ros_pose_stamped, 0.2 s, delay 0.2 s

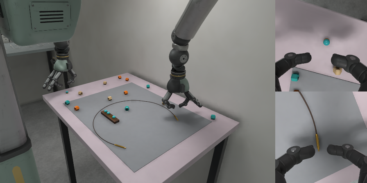R 504 -209 45, 6 -4 -100, 86 -50 7, 17, tips 0 -19 129, 23 102 130, 0 17 131, -23 99 132. L 221 322 49, -7 -2 -100, 98 19 -7, 29, tips 0 25 129, 23 -103 129, 0 -23 131, -23 -103 129. Base. Camera -137 -668 487, 60 67 -43, 75 -66 2
right_pose: {position: {x: 0.5044, y: -0.2094, z: 0.0453}, orientation: {x: 0.865, y: 0.500, z: 0.016, w: 0.031}}
right_gripper: {position: 0.0175}
right_thumb: {thumb_x: 0.0000, thumb_y: -0.0186, thumb_z: 0.1290}
right_index: {index_x: 0.0230, index_y: 0.1015, index_z: 0.1302}
right_middle: {middle_x: 0.0000, middle_y: 0.0166, middle_z: 0.1306}
right_ring: {ring_x: -0.0230, ring_y: 0.0991, ring_z: 0.1323}
left_pose: {position: {x: 0.2213, y: 0.3220, z: 0.0491}, orientation: {x: -0.637, y: -0.770, z: 0.031, w: 0.021}}
left_gripper: {position: 0.0294}
left_thumb: {thumb_x: 0.0000, thumb_y: 0.0246, thumb_z: 0.1293}
left_index: {index_x: 0.0230, index_y: -0.1028, index_z: 0.1288}
left_middle: {middle_x: 0.0000, middle_y: -0.0225, middle_z: 0.1307}
left_ring: {ring_x: -0.0230, ring_y: -0.1025, ring_z: 0.1289}
base: {forward: 0.0000, left: 0.0000, turn_left: 0.000}

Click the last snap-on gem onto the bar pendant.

right_pose: {position: {x: 0.5003, y: -0.2074, z: 0.0081}, orientation: {x: 0.861, y: 0.508, z: 0.016, w: 0.031}}
right_gripper: {position: 0.0134}
right_thumb: {thumb_x: 0.0000, thumb_y: -0.0166, thumb_z: 0.1280}
right_index: {index_x: 0.0230, index_y: 0.1015, index_z: 0.1297}
right_middle: {middle_x: 0.0000, middle_y: 0.0131, middle_z: 0.1291}
right_ring: {ring_x: -0.0230, ring_y: 0.1024, ring_z: 0.1292}
left_pose: {position: {x: 0.2257, y: 0.3292, z: 0.0036}, orientation: {x: -0.637, y: -0.770, z: 0.031, w: 0.022}}
left_gripper: {position: 0.0173}
left_thumb: {thumb_x: 0.0000, thumb_y: 0.0186, thumb_z: 0.1293}
left_index: {index_x: 0.0230, index_y: -0.1024, index_z: 0.1292}
left_middle: {middle_x: 0.0000, middle_y: -0.0159, middle_z: 0.1308}
left_ring: {ring_x: -0.0230, ring_y: -0.1020, ring_z: 0.1294}
